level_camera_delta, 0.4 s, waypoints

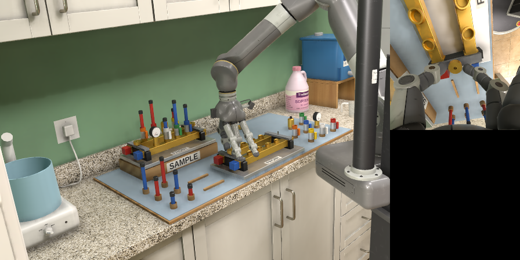R 80 523 1363, -1 100 0, 38 0 -92, 32, tips 0 -29 176, 30 124 157, 0 26 178, -30 125 157. Camera 1502, -3 31 95, 100 9 0

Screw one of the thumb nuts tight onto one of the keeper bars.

R500499500500502500478t500506500i500500500m500494500r500500500
